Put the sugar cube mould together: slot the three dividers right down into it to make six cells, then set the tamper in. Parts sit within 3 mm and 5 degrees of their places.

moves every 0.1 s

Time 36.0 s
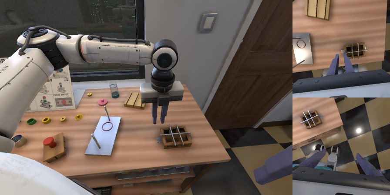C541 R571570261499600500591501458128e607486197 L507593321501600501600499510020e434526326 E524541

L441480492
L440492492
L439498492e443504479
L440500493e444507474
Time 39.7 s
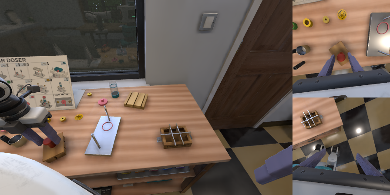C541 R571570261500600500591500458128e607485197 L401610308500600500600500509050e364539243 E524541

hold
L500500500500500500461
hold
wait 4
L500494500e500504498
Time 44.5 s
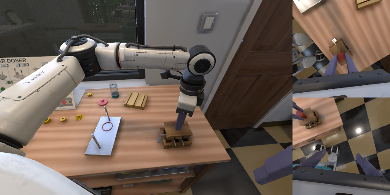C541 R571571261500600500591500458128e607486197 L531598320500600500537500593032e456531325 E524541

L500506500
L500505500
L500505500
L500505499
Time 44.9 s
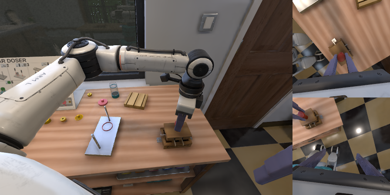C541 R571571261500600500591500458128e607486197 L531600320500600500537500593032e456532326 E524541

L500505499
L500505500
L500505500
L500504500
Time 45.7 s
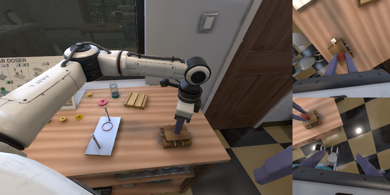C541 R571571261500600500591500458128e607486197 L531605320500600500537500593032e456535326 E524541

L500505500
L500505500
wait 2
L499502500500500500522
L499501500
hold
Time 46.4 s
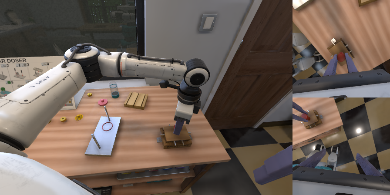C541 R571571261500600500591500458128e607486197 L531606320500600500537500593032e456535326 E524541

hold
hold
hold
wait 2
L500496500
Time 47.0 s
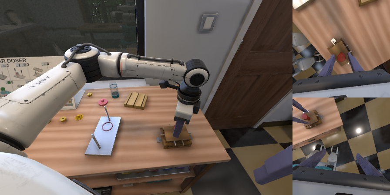C541 R571571261500600500591500458128e607486197 L531606320500600500537500593054e456535326 E524541

L500490500
L500479500
L500470500e501482498
L500465500
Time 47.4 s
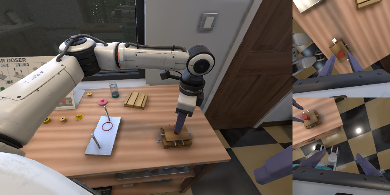C541 R571570261500600500591500458128e607485197 L531595320500600500537500593054e456530326 E524541

L500463500
L500463500
L500467500
L501477500
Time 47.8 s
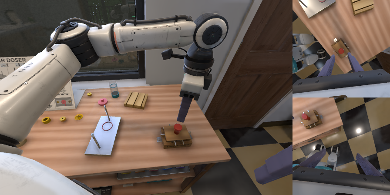C541 R571570261500600500591500458128e607485197 L531580320500600500537500593054e456523324 E524541

L501488500
L500495500
hold
hold
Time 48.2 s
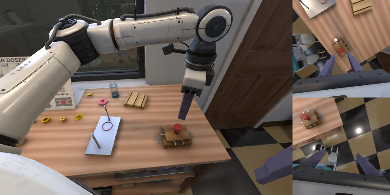C541 R571570261500600500591500458128e607486197 L531578320500600500537500593054e457521324 E524541

hold
hold
hold
hold
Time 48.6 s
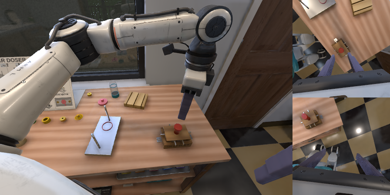C541 R571570261500600500591500458128e607486197 L531578320500600500537500593054e457521324 E524541

hold
hold
hold
hold
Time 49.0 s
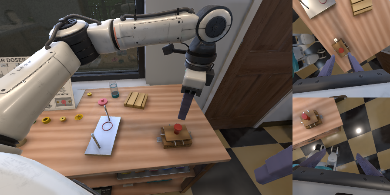C541 R571570261500600500591500458128e607486197 L531578320500600500537500593054e457521324 E524541

done
